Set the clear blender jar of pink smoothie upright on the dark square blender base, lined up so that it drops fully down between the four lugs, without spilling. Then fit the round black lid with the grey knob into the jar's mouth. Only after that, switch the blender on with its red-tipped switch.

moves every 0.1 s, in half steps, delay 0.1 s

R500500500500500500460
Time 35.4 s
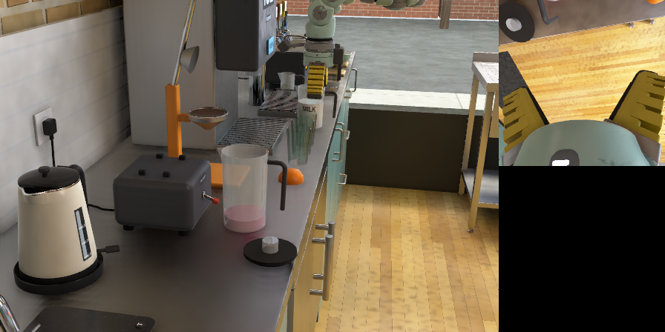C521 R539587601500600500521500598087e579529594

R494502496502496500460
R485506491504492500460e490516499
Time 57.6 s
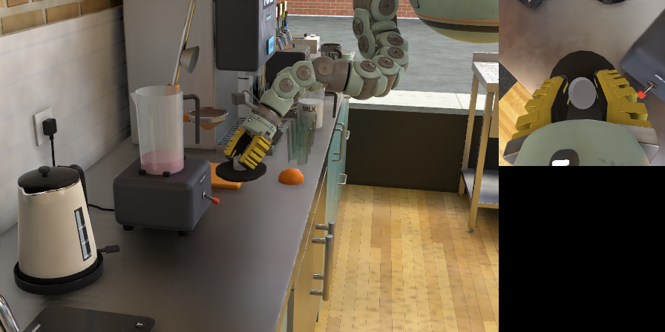C521 R492613565446575461441499581029e563577588

R450400533500518500500
R448398536500518500500
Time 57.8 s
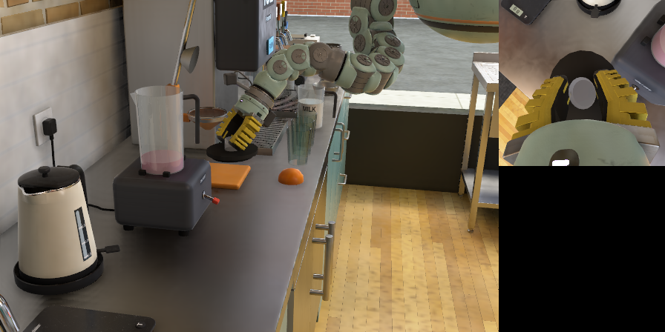C521 R488603568443574465446499584028e559574586

R450400533500518500500e443444482
R448400538500518502500e439442484
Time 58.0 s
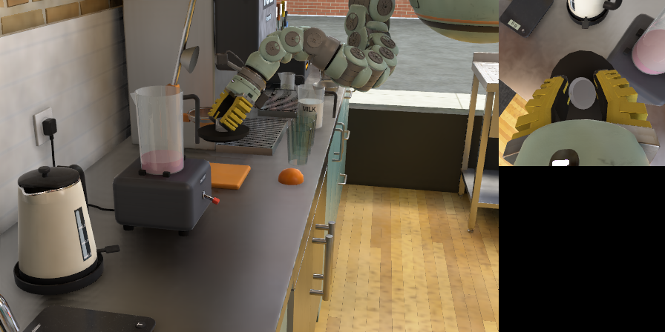C521 R483593572442575468451499587028e554569585

R446402538500518502500e435440488
R439414548500520502500e430448501
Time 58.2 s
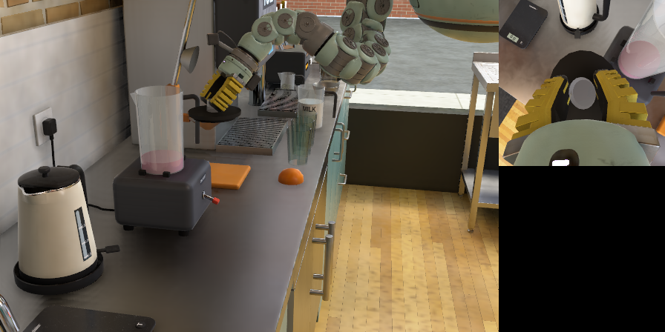C521 R478583575439574472457499590028e548563583

R430432557498522504500e429458515
R422458567497524508500e434478529
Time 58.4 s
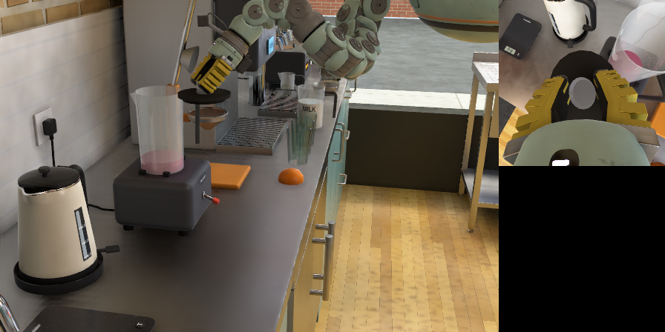C521 R472575580437574476464499593028e541558583

R422482569497522510500
R434498561497518510500
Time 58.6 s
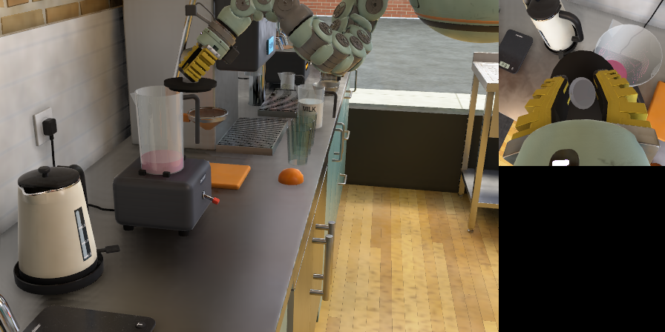C521 R464571587433572481471499596028e534555585

R451502545499514508500
R474504524498508506500
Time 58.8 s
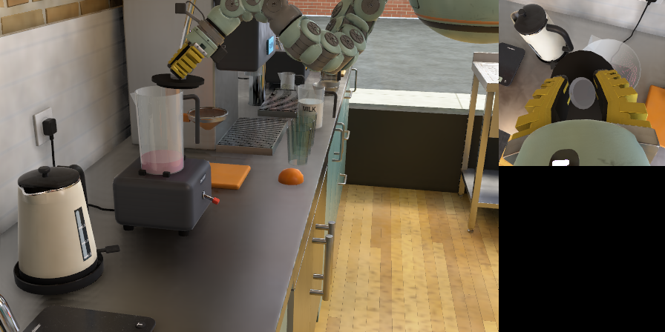C521 R457571593430570484477499597028e529556589

R489500513
hold
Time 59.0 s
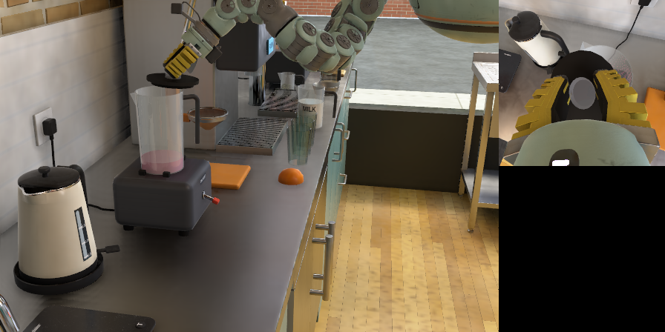C521 R455572595428568486480499598028e527556591

R500500500
hold
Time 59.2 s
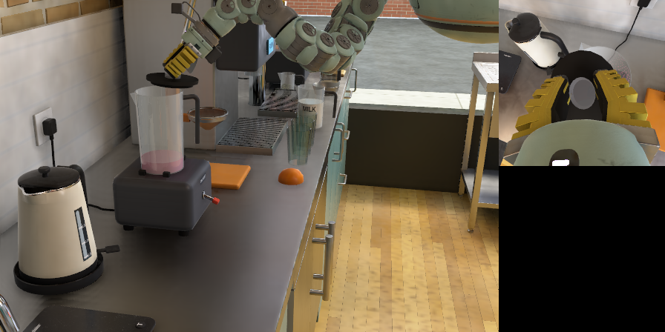C521 R455572595428568486480499598028e527557592

hold
hold
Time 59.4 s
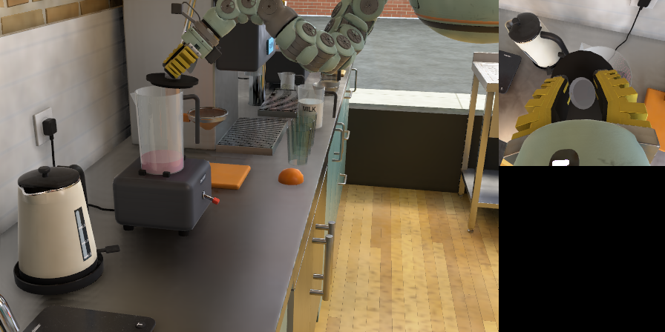C521 R455572595428568486480499598028e527557592

R486502505
R473504512500500498500
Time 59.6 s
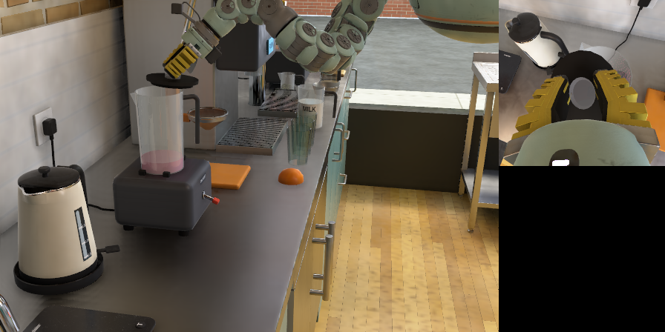C521 R455572595428568486480499598028e527557592

R461504519
R459504519500500498500
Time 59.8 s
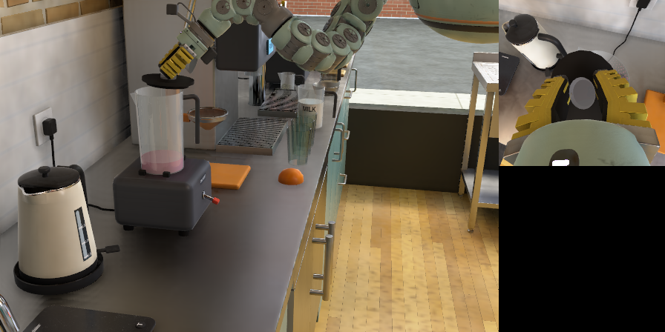C521 R451573596429569486480499598028e525557594

R467510516500500498500
R481514509
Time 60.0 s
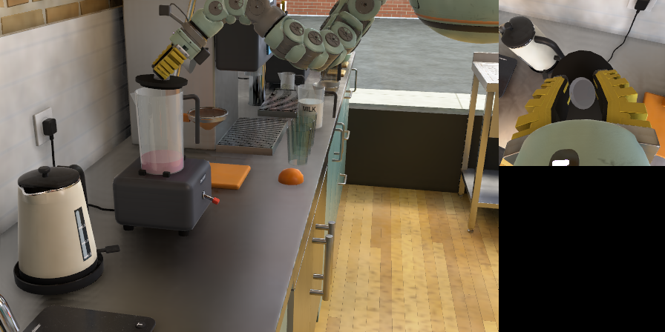C521 R447573598429569487480499598028e521556597

R492516503
R498514500
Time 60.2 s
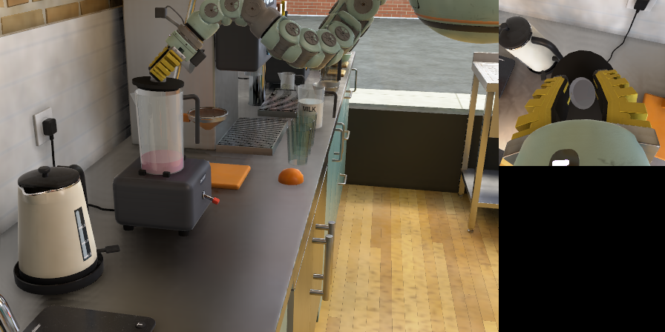C521 R446575599430570486480499598028e519557599

R504510502
R508506503
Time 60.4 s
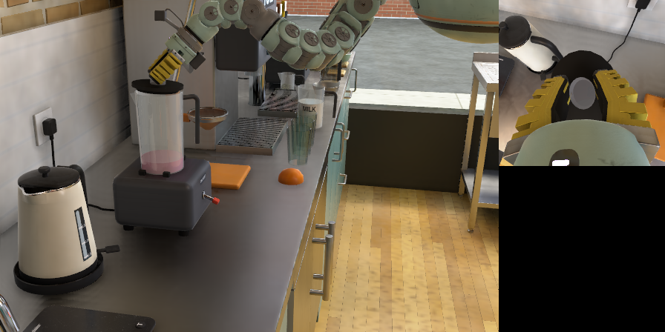C521 R446576599429570486480499598028e519558599

R504506500502500494500
R498508498503500488500
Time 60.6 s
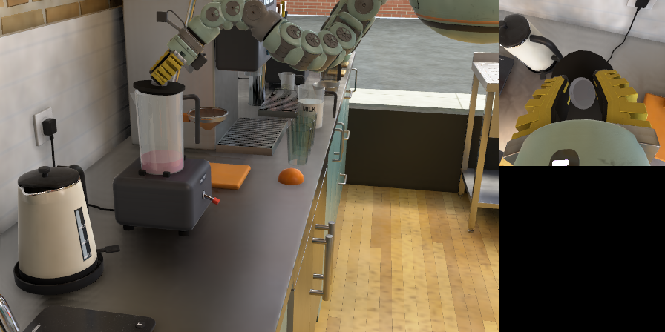C521 R447577599429569486480499598028e520558599

R494510498503500486500
R494508500501500490500
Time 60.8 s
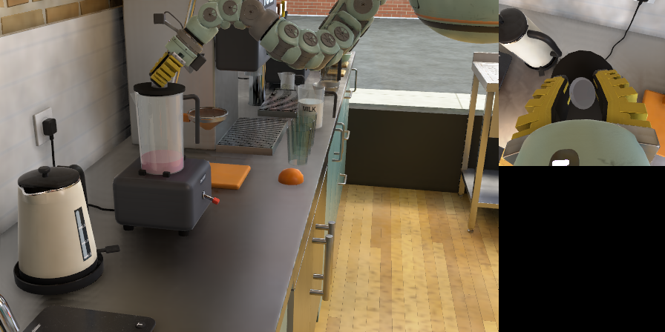C521 R446578599433573487480498598028e519558600

R496508500
R500510498
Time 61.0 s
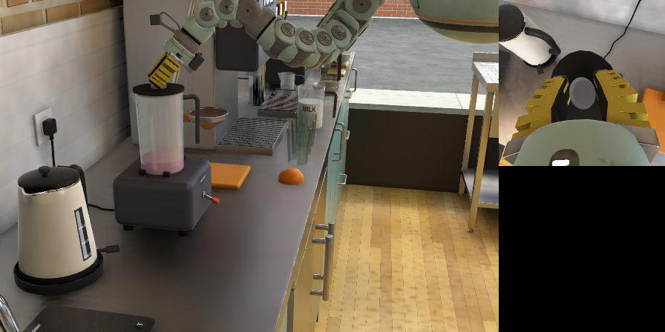C521 R445579599435575488480499598028e517557601

hold
hold
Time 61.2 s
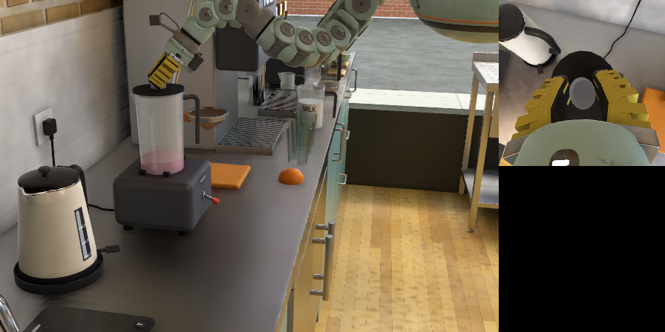C521 R445579599435575488480499598028e516557601

R500500500
hold
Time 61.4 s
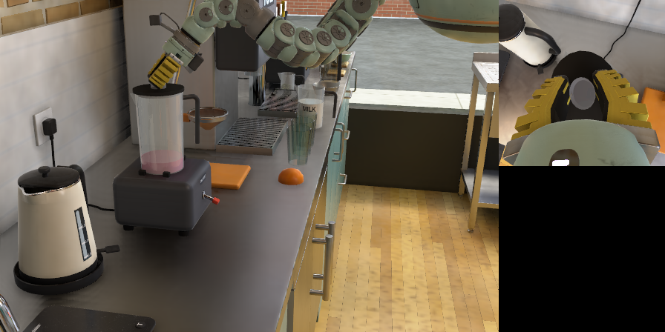C521 R445579599435575488480499598027e517557601

hold
hold
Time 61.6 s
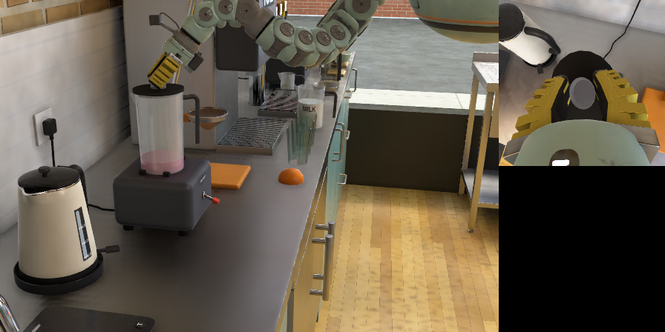C521 R445579599435575488480499598027e516557601

R500502500500500500520
hold
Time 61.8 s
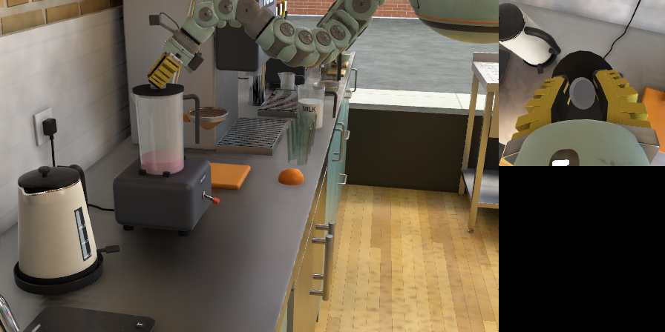C521 R445579599435575488480499598027e516557601

hold
hold
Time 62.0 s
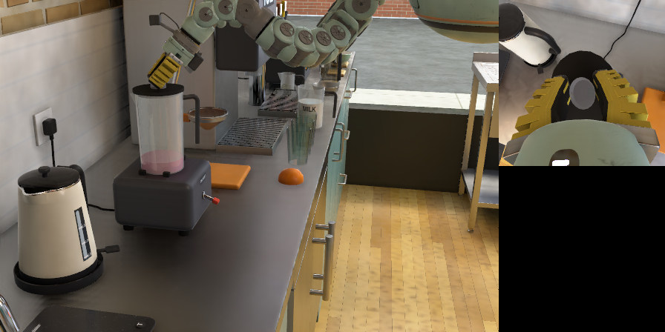C521 R445579599435575488480499598027e516557601

hold
hold
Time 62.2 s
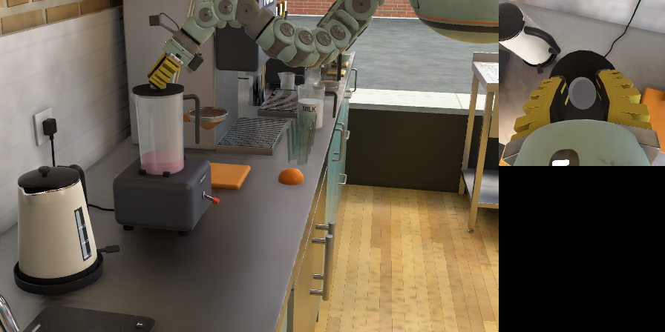C521 R445579599435575488480499598038e516557601

R502498500
R508490499
